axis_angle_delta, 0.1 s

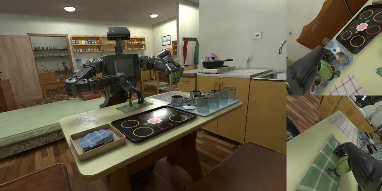R 309 -28 23, 0 -1 -100, -15 99 -1, 57, tips 15 11 125, 21 83 126, 4 83 125, -13 83 121, -28 86 109. L 430 204 155, -1 0 -100, -99 12 1, 43, tips 15 -18 124, 21 -76 126, 4 -76 125, -13 -76 121, -28 -78 109. Base. Camera 1251 -476 328, -85 47 -23, 50 87 -7

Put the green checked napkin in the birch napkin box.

right position: 0.0 0.0 -0.5; rotation: 0.08 -0.84 0.53 0.1; gripper: 5.7; thumb: 0.0 0.0 0.0; index: 0.0 -0.1 0.0; middle: 0.0 -0.1 0.0; ring: 0.0 0.0 0.0; little: 0.0 0.0 0.0
left position: 0.0 0.0 0.0; rotation: -0.20 -0.33 -0.92 0.1; gripper: 4.3; thumb: 0.0 0.0 0.0; index: 0.0 0.1 0.0; middle: 0.0 0.1 0.0; ring: 0.0 0.1 0.0; little: 0.0 0.0 0.0
